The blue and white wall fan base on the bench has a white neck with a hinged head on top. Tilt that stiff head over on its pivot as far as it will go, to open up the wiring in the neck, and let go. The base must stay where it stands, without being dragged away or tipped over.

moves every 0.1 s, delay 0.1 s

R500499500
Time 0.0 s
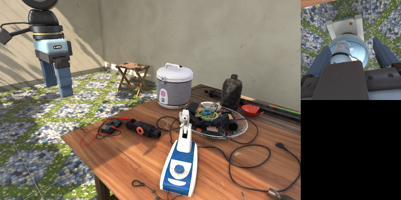C524 R438547371500600500570500428094e342450330

R507500503501499499500
R518503508502498498500
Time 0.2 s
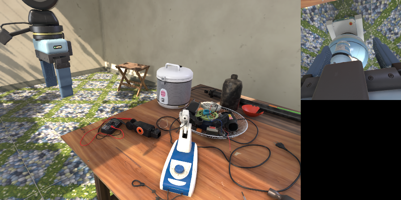C524 R438547371500600500570500428094e342450330

R532506513504496497500
R543508518506495496500
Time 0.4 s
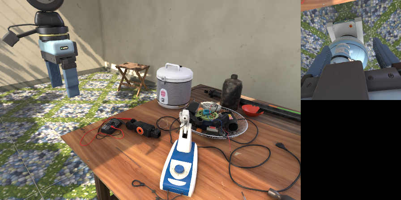C524 R443548373501600502571500430094e345449331

R549510521506494496500
R551511523506494495500
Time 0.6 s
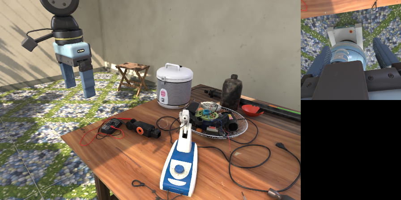C524 R453550377504600507574502433094e353448335

R551511523507494495500
R550511523507494494500
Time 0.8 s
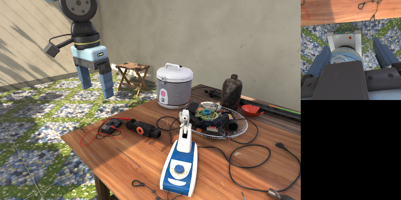C524 R463553382506599511577502436094e362447340

R550513523507493494500
R549513524507493495500
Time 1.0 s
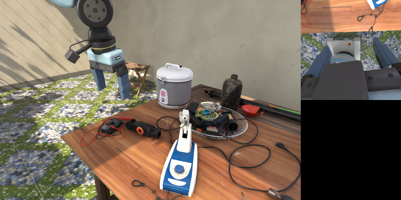C524 R474555387510598516580502440094e372447345

R549514524507494495500
R548514525507494494500
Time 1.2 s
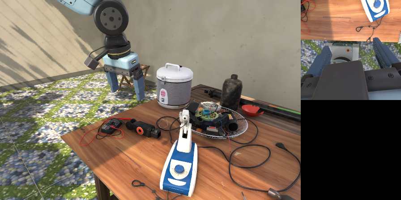C524 R484558393511597522583503444094e381449349

R548515525507494494500
R547516526507494495500
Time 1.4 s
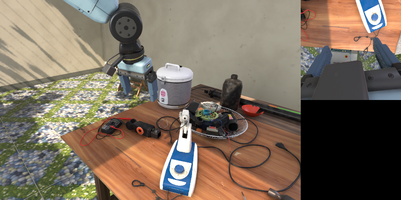C524 R494562398514595527585502448094e390451354

R547517526507494495500
R545518527507493494500
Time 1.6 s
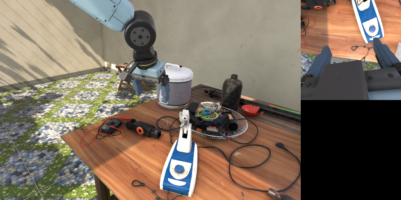C524 R503565404515594532588502452094e400454358

R544520527507494494500
R542522528507494495500
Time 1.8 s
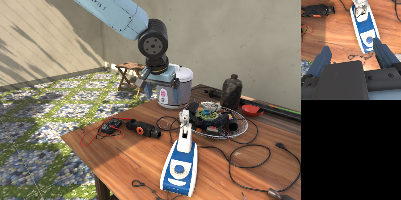C524 R513570410517591537590501456094e409457360

R540525529507494495500
R537527529507494495500
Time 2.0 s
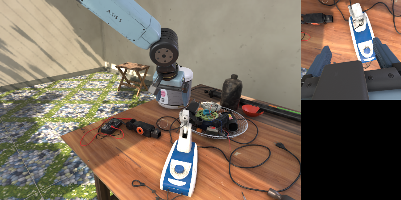C524 R521575416518589542592500460094e418462362

R531527528507494495500
R523526525506495495500
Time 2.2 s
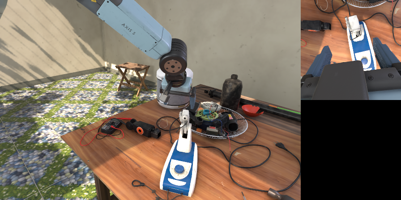C524 R529581422519586547593499464094e428467364

R515522519505496496500
R509517515504497497500
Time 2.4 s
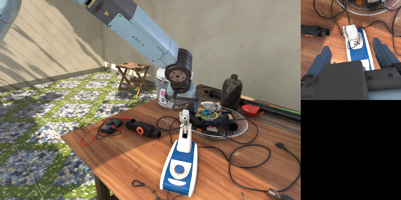C524 R533587427520584551595497468094e435472364

R505510508
hold
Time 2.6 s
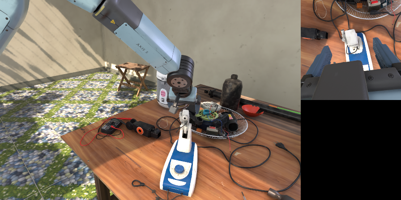C524 R535590430520582553595497469094e440476363

R500499500
hold
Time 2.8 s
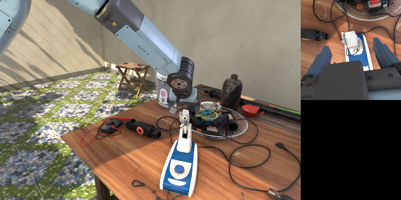C524 R535591430520582554595496470094e441476363

hold
hold
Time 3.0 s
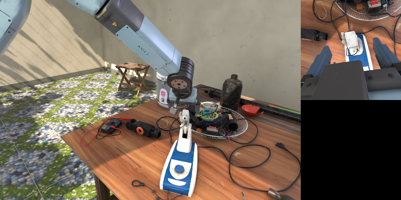C524 R535591430520582554595496469094e441476363

hold
R499497499
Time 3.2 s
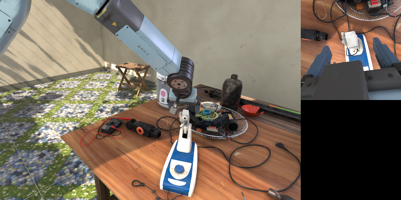C524 R535591430520582554595496469094e441476363

hold
R499497499
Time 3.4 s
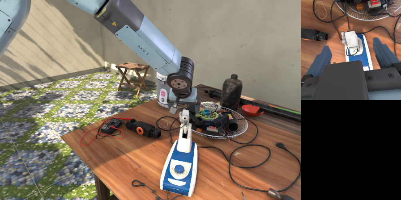C524 R535591430520582554595496469094e441476363

hold
hold
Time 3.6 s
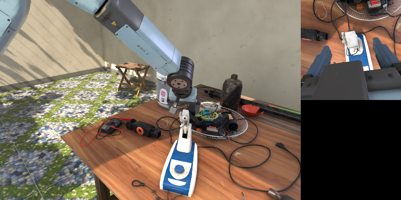C524 R535590430520582554595496469094e441476363

hold
R501505504
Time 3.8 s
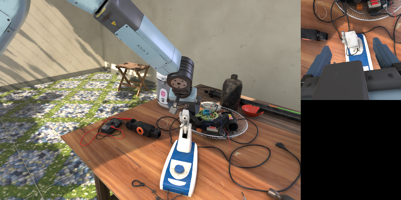C524 R535590430520582554595496469094e440476363

R502513509
R503519513
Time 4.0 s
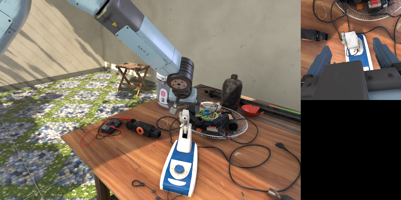C524 R535592431520582554595496469094e441477364

R504519514500499500479
R504518513
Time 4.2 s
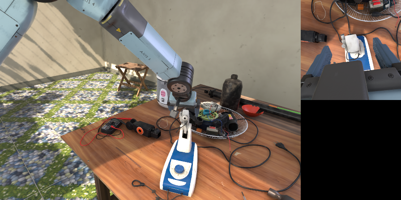C524 R536597434520582554595496470094e444479365

R504515511500500500465
R502510507
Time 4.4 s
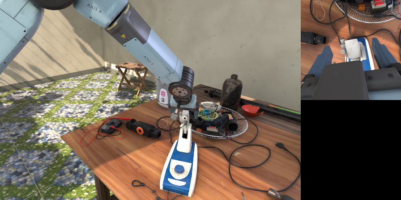C524 R537601437519582554595497470085e447482367

R502506504
R501502501
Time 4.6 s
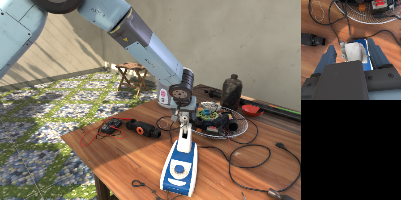C524 R537603438520582553595497470067e448484368

hold
R499498500
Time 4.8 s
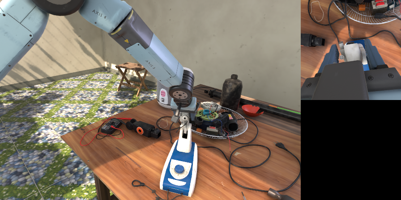C524 R538604439520582554595497470059e449485368

R499498500500500500460
R499498500500500500460
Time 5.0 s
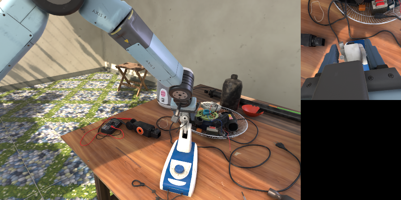C524 R537603439520582554595497470059e449485368

R499498499500500500460
R500498499501500499460
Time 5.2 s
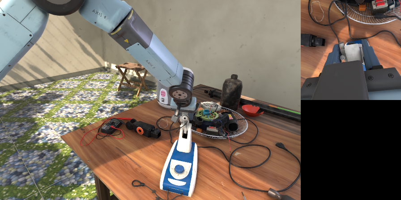C524 R537603439520582553595497470044e449485368

R500498499500500499490
R500498499500500500490
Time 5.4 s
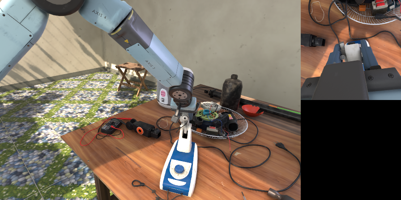C524 R537603439520582554595497470043e449485368

R499498500500500500490
hold
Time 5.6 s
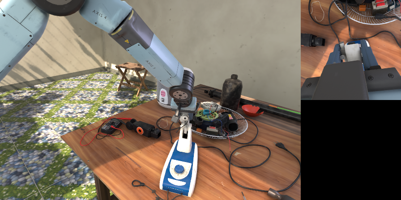C524 R538603439519582554596497471043e449485368

hold
hold
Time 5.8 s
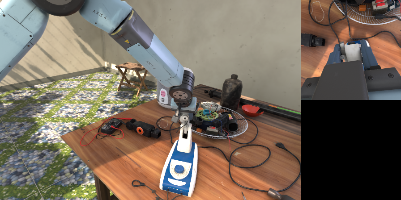C524 R538603439519582554596497471043e449485367

hold
R499500500496501501500
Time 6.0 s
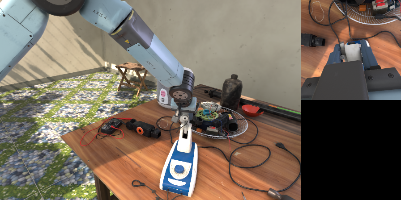C524 R537603439519582554596497471043e449485367

R500502502491501502500
R500504503486501504500
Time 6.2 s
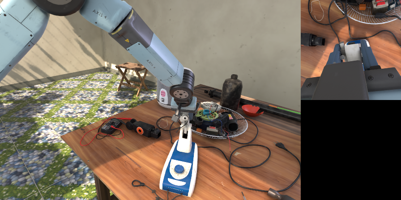C524 R537604439518584551596497471043e449485369

R501505504483500505500
R500506504481500506500
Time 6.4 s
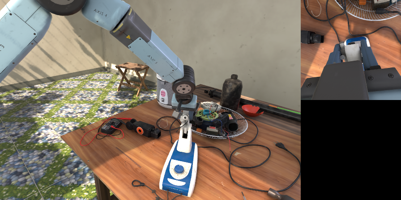C524 R538605440515589542596497471043e447486377

R501506504481501505500
R501506503481501505500
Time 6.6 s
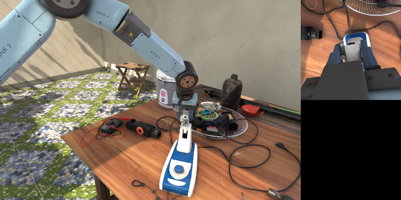C524 R538606440511595529596498472043e445489387

R501507503482500505500
R501507502481500505500
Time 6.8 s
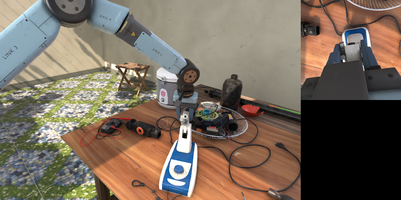C524 R538607441507598516596498472043e443493396

R501507502482501505500
R501508502482501505500
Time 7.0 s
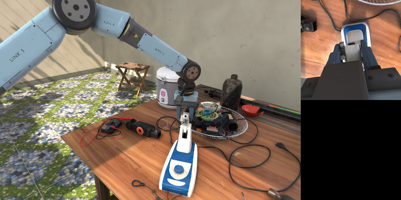C524 R538609441502600502596498473043e443498403

R500508501482500504500
R500507501484500504500
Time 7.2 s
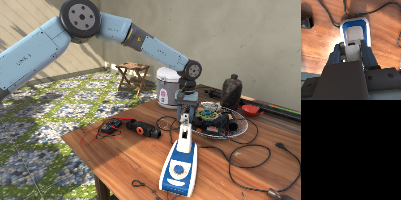C524 R538610442498599488596498473043e444505409

R500506500487501503500
R501505500490501502500e502523516
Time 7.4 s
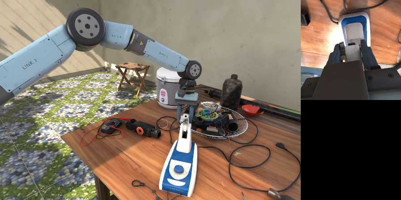C524 R538612442495597477596499473043e445512414

R500504500493501501500
R500502500496500499500
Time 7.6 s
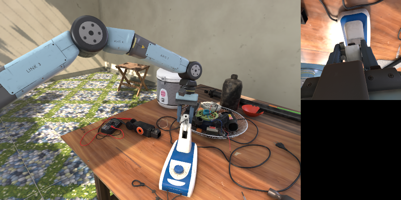C524 R538612442492595470596499473043e446517417

hold
hold
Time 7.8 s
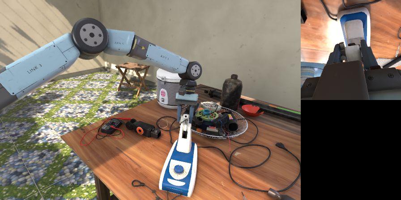C524 R538612442492595468596499473043e447519419

hold
R500502500500501499516
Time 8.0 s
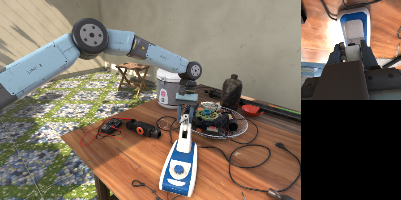C524 R538612442492595468596499473043e447519419

hold
hold
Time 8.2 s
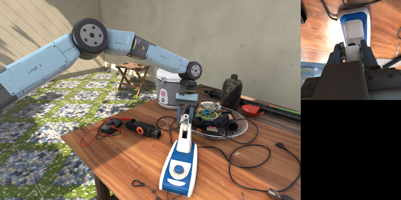C524 R538613442492595469596499473047e447519419

R500498499
R501497499500500499500
